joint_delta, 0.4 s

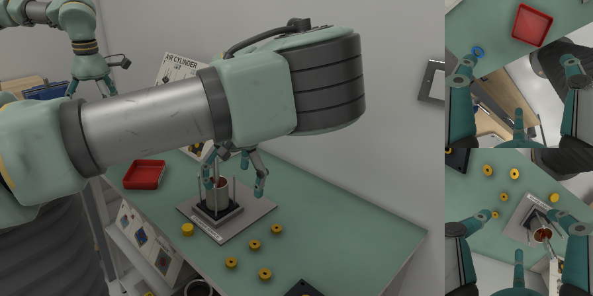R joints 102 37 -110 104 -110 90 130, 492 -183 159, -1 0 -100, 4 100 0, 103, tips 0 -59 146, 52 30 147, -52 30 147. L joints 105 54 -99 122 -115 107 -57, 411 253 223, 0 0 -100, 0 -100 0, 142, tips 0 82 147, 71 -41 147, -71 -41 147. Torso joints 384. Base. Camera 81 -571 566, 60 63 -50, 71 -70 -3

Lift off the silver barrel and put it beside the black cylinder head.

R518396525433537524520500t500500500i500500500m500500500 L497500499501498497502500 T502 B500500500
